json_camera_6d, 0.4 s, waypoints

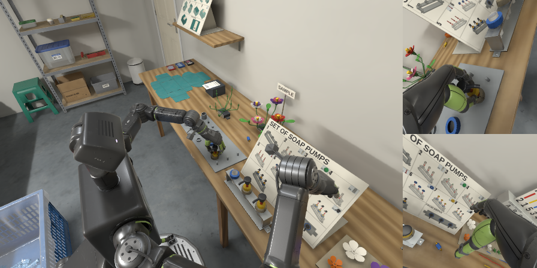R 310 184 639, 9 76 65, 89 -35 29, 96, tips 15 -12 123, 21 106 124, 4 106 125, -13 107 122, -28 104 102. L 69 94 1124, 9 76 64, -97 -9 24, 21, tips 16 -32 122, 23 -69 125, 5 -67 124, -10 -40 63, -21 -39 57. Base. Camera 849, -9 -76 -65
{"right": {"position": [0.310, 0.184, 0.639], "rotation": [-0.446, -0.550, 0.706, 0.891, -0.349, 0.291], "gripper": 0.096, "thumb": [0.015, -0.012, 0.123], "index": [0.021, 0.106, 0.124], "middle": [0.004, 0.106, 0.125], "ring": [-0.013, 0.107, 0.122], "little": [-0.028, 0.104, 0.102]}, "left": {"position": [0.069, 0.094, 1.124], "rotation": [-0.243, 0.642, -0.727, -0.966, -0.090, 0.243], "gripper": 0.021, "thumb": [0.016, -0.032, 0.122], "index": [0.023, -0.069, 0.125], "middle": [0.005, -0.067, 0.124], "ring": [-0.010, -0.040, 0.063], "little": [-0.021, -0.039, 0.057]}, "base": [0.000, 0.000, 0.000]}

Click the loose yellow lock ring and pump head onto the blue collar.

{"right": {"position": [0.310, 0.185, 0.639], "rotation": [-0.446, -0.550, 0.706, 0.891, -0.350, 0.291], "gripper": 0.096, "thumb": [0.015, -0.012, 0.123], "index": [0.021, 0.106, 0.124], "middle": [0.004, 0.106, 0.125], "ring": [-0.013, 0.107, 0.122], "little": [-0.028, 0.104, 0.102]}, "left": {"position": [0.072, 0.039, 1.064], "rotation": [-0.243, 0.643, -0.726, -0.966, -0.090, 0.243], "gripper": 0.006, "thumb": [0.018, -0.054, 0.114], "index": [0.022, -0.054, 0.121], "middle": [0.005, -0.054, 0.119], "ring": [-0.010, -0.040, 0.059], "little": [-0.021, -0.040, 0.053]}, "base": [0.000, 0.000, 0.000]}
